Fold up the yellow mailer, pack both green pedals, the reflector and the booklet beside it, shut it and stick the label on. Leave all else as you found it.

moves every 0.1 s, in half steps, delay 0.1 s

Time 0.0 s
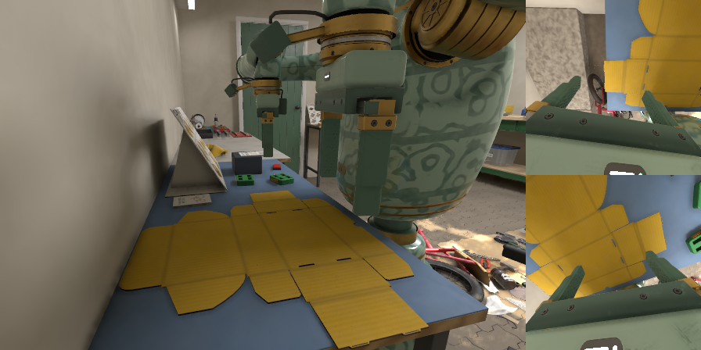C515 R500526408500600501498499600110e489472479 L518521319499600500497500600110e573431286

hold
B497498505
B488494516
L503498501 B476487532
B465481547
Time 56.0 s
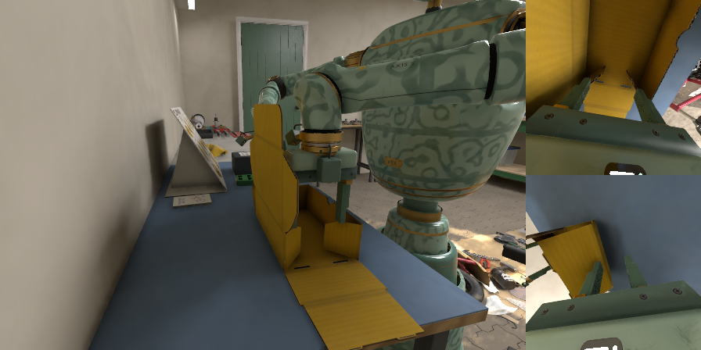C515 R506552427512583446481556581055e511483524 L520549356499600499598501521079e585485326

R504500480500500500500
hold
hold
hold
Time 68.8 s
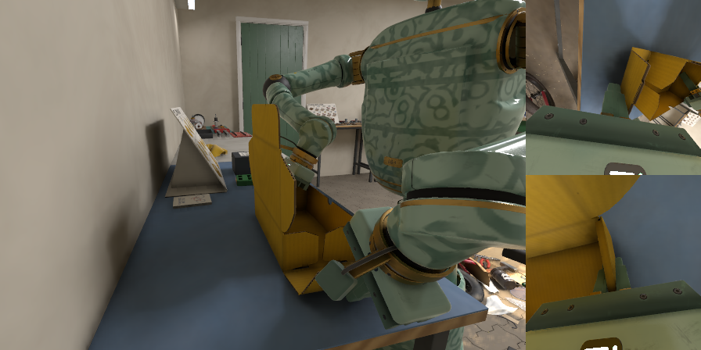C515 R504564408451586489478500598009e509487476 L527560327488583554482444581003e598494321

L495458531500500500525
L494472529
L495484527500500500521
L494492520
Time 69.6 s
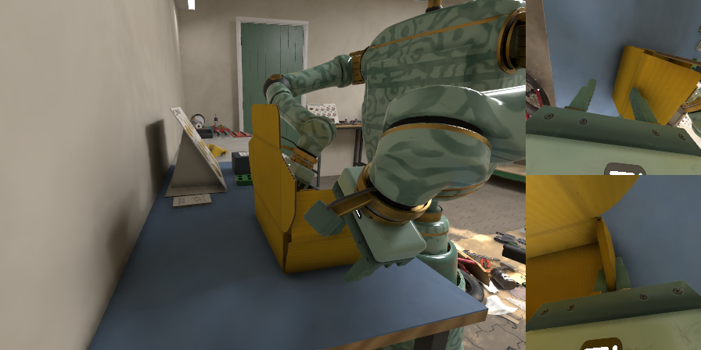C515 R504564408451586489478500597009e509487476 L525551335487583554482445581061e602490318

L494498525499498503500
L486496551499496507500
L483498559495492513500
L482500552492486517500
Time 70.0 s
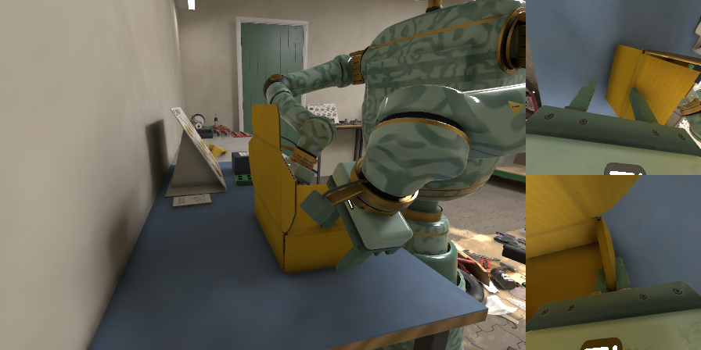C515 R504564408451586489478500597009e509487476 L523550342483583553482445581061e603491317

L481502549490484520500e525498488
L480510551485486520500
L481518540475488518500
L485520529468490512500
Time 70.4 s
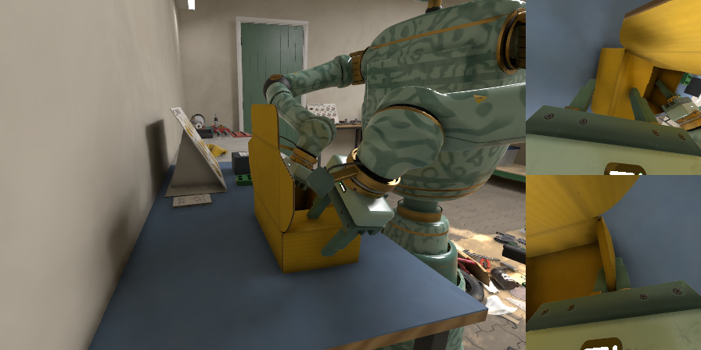C515 R504564408450586489478499598009e509487476 L519552352465585539480452586061e608491315

L488524517465492510500
L487528506463494511500
L489528496465496510500
L493528490469496510494
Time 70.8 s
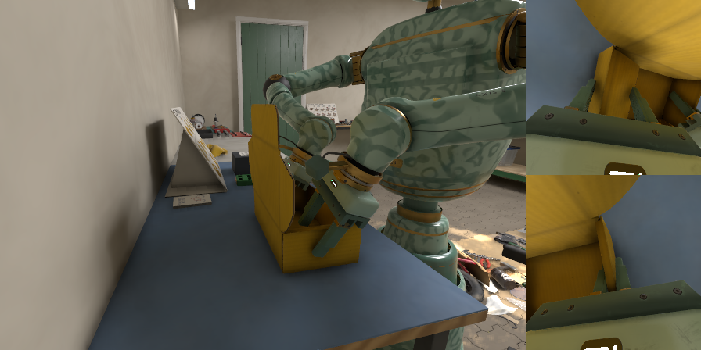C515 R504564408450586489478499598009e509487476 L517556354458589518479471593061e605491316

L493526485469496510500
L495522485467496511486
L498516486468498508500
L500512487473500504491
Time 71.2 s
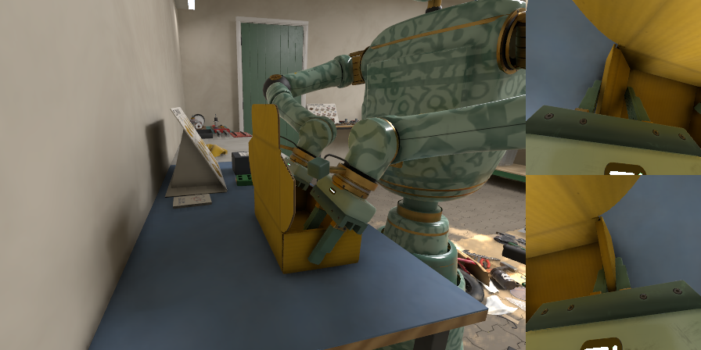C515 R504564408450586489478499598009e509487476 L516561352451587495478493597044e603495319

L500506487483500501500
L500502487494500501489
L502500486
L504500485
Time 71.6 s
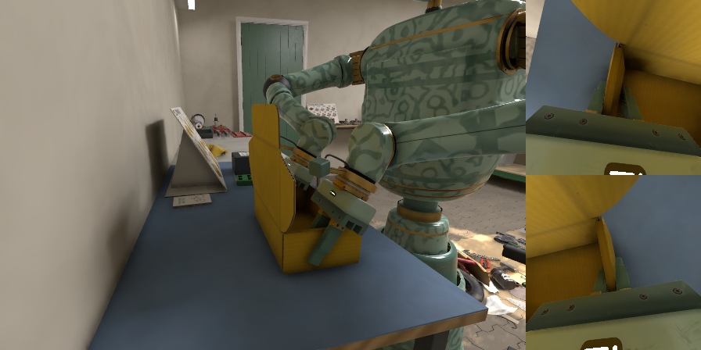C515 R504564407451586489478500598009e509487476 L516562350450586490478499598026e603495319

L503500488
L501500488497498499490
L499500489497498499490
L500502496497500499491
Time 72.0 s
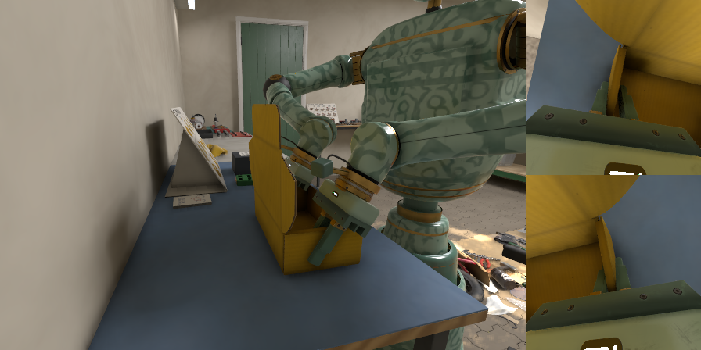C515 R504564407450586489478500598009e509487476 L516561349450586490478499597018e603495318

L500502496497500499491
L500502500497500499494
L500502500497500499495
L499502503500500500495
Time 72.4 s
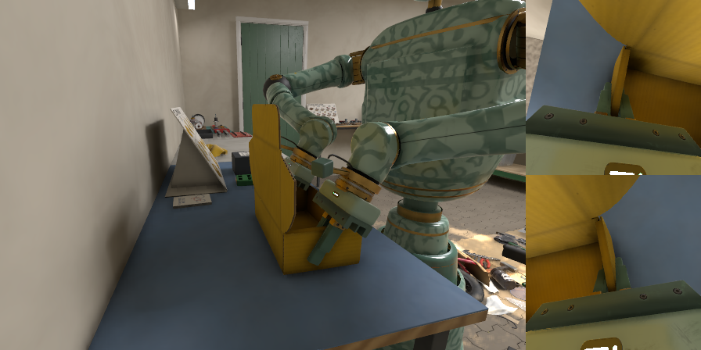C515 R504564407450586489478500598009e509487476 L516561348450586488478500597009e603495318

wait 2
L501502497485500496510
L501500493472500493509
L499498494478500495500
L498496496490500498500
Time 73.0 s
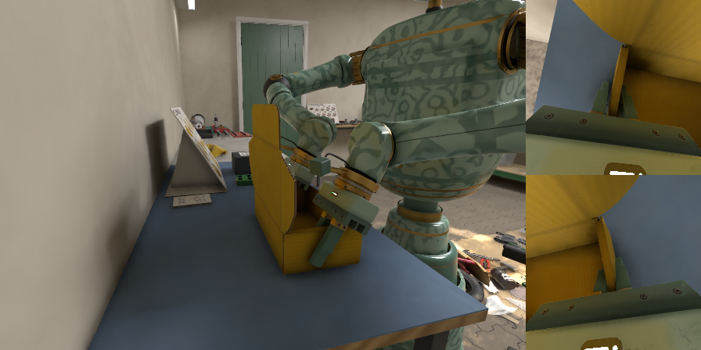C515 R504564407450586489478500598009e509487476 L517562347452585481478510597018e601495320

hold
L501500497498498501497
L501508497500498500509
L499516498
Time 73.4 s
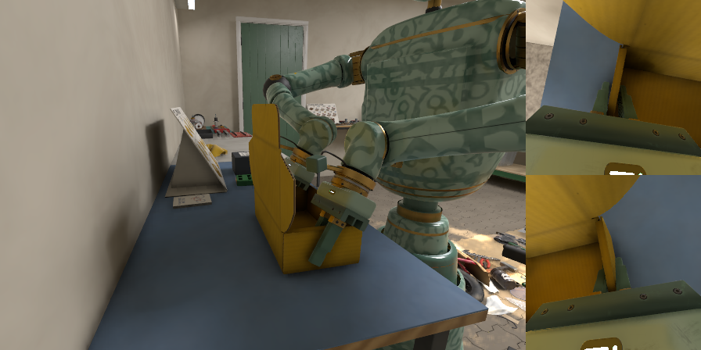C515 R504564407450586489478500598009e509487476 L516561347452585477478514597017e600495320

L500522500
L502524499
L502524499
hold
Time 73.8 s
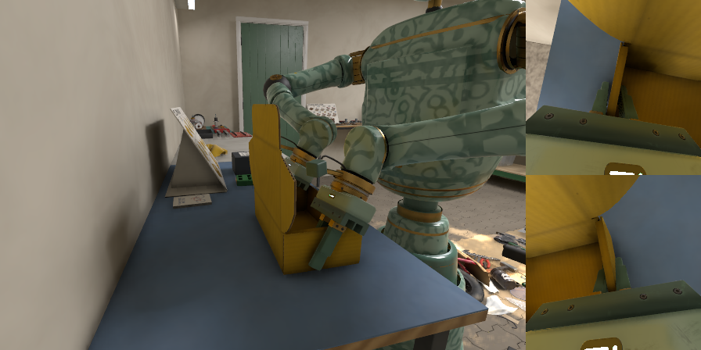C515 R504564407450586489478500598009e509487476 L516563347453585477478514596018e600496321

hold
hold
L502520499
L499524498
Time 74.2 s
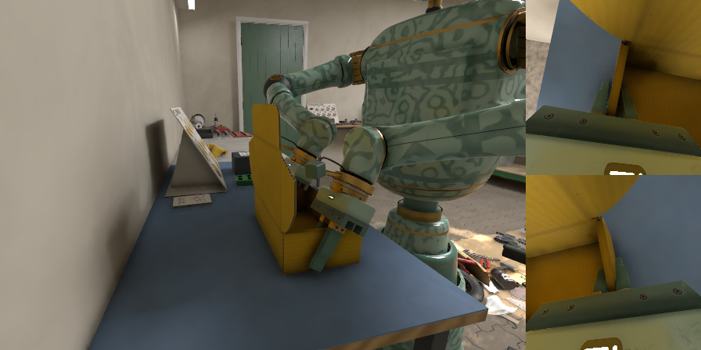C515 R504564407450586489478500598009e509487476 L517564347454586477478514597018e599496321

hold
L499524498
hold
L499526498497500503500
L500524496491500504500
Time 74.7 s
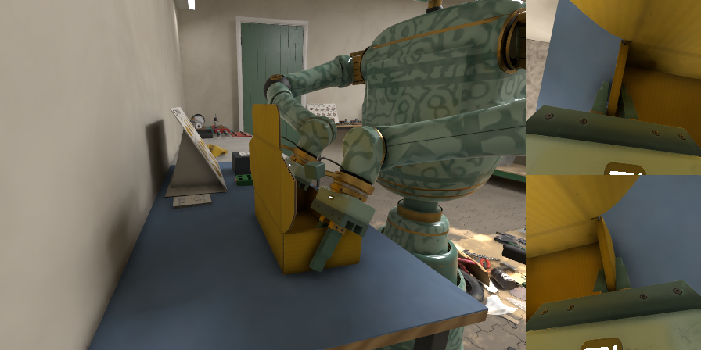C515 R504564407450586489478500598009e509487476 L517564347455586477478514597018e599496321

L500524491486500502506
L502524490481500502500
L501522488478498501512
L501522488
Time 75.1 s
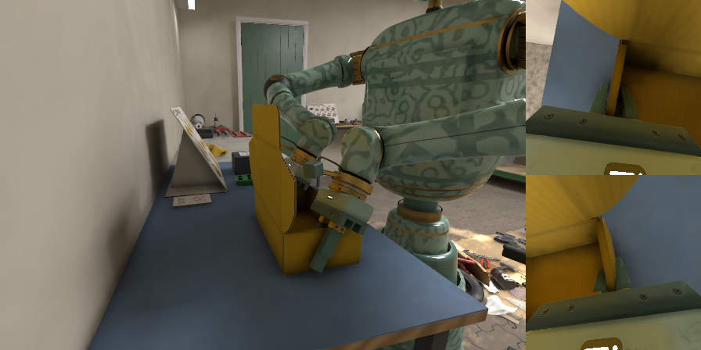C515 R504564407450586489478500598009e509487476 L517564346455585472480520596022e598497322

hold
hold
hold
hold
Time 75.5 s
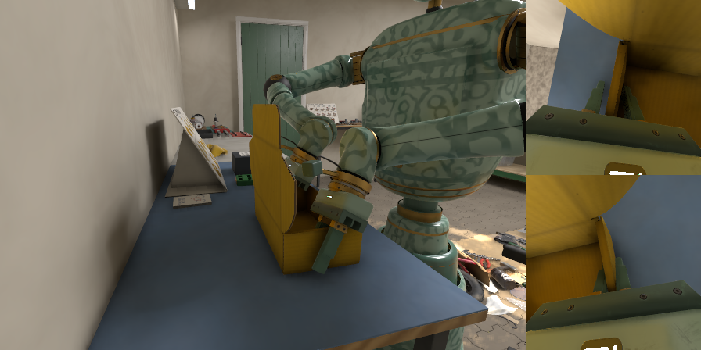C515 R504564407450586489478500598009e509487476 L517563346456584468479525595032e597497322

hold
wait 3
L498514501510500507497e511498495
L496502506524500509494
L495490509531500510500
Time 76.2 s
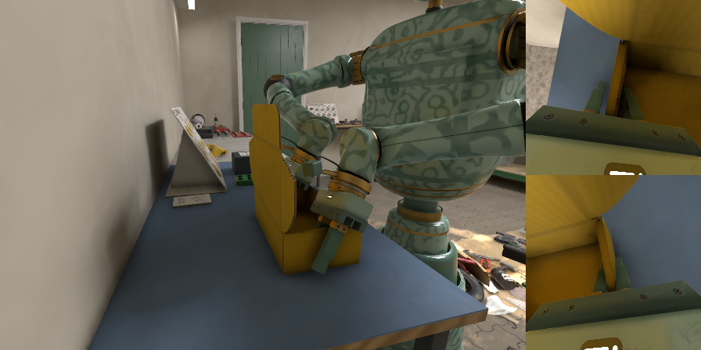C515 R504564407450586489478500598009e509487476 L517564346455585474479519596026e599495321

L494476507532500512500
L497448508521500508500
L503424507
L505412506
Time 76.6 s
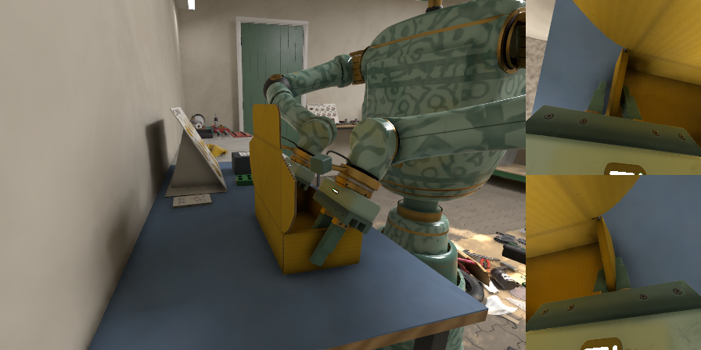C515 R504564407450586489478500598009e509487476 L516558348451586488478501598026e603493318

L506418499503502501500
L507438477514508498500
L508462455527514496491
L506472442534518497500
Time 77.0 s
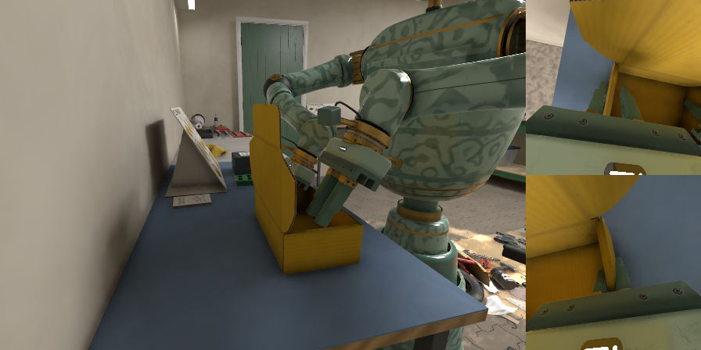C515 R504564407450586489478500598009e509487476 L518541345451587496482494598026e610484313

L504474441534518497492
L495472443535516499500
L482472447536516501492
L451474452535518504500
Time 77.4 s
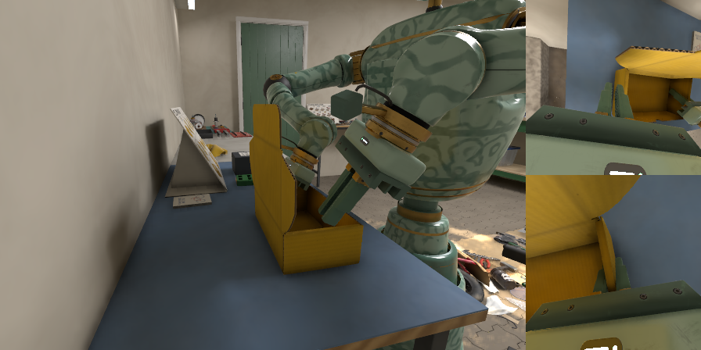C515 R504564407450586489478500598009e509487476 L518536334453586521492473596008e615482311

L421476464531518505500
L421482501525512506500
L439488535518508505500
L469494532
